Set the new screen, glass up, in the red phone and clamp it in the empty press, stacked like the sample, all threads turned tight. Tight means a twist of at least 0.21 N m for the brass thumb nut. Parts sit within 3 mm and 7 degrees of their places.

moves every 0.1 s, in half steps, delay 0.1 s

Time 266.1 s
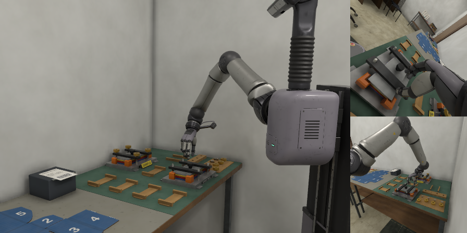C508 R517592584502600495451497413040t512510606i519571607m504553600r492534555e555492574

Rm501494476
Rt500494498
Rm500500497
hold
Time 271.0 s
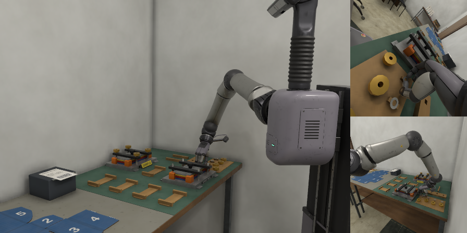C508 R534612606500600500450500413005t515526590i515549591m505537560r492534553e563510586

Rm500500497r500500498
Rr500500498
Rm500500497r500500498
hold
R499498498
R499494498m500501499r500501499
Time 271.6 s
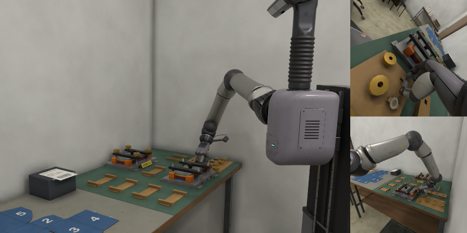C508 R534611606500600500450500413005t515526590i516549592m505537555r492534550e563510586

R499488498
R501478497
R501468493
R501458478t500505499i500496498r500501499
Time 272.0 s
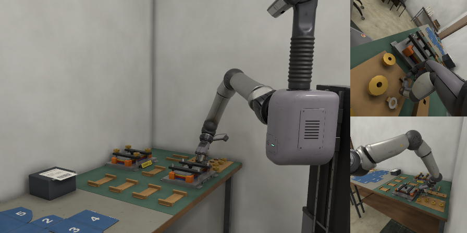C508 R534609606500600500450500413005t515526590i516549592m505538554r492535549e563507585

R500448456e491440469
R504440420e491418454
R505438388e481406436
R507450368e485412432
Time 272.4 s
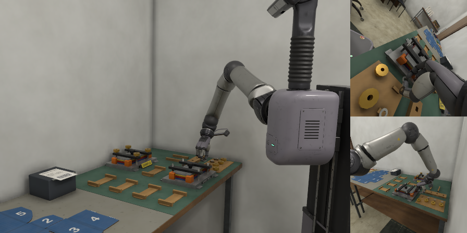C508 R534602599500600500450500413004t515526591i515549592m505538554r492536548e561499581

R508466370e494430442
R507486396e501456462
R504498430
R502502464
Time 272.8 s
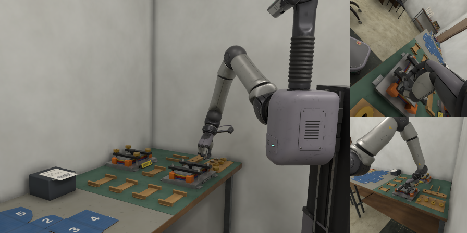C508 R535595579500600501450500413004t515526591i515549592m505538554r492536548e560486571

R499502483500500500500
R499500494
hold
hold
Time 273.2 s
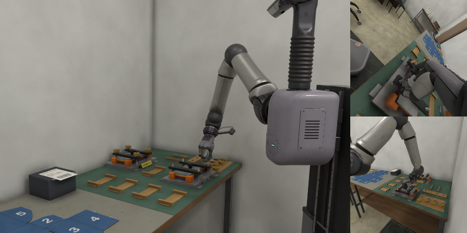C508 R535596574500600500450500413004t515526591i515549592m505538554r492536548e560485570

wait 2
R500502500
R500506500
R500514500
R500518500
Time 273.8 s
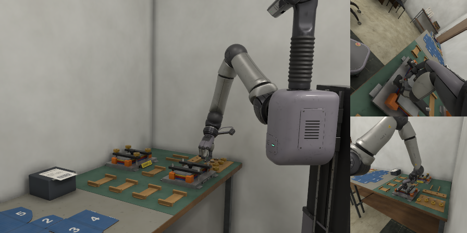C508 R535596574500600500450500413004t515526591i515549592m505538554r492536548e560485571

R500516500
R499512498
hold
hold
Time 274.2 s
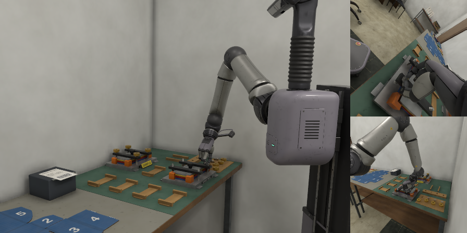C508 R535599575500600500450500413004t515527591i515549592m505538554r492536548e560487573

hold
R499500498
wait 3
Rt500503498i501497498
Rt500501499i500499499
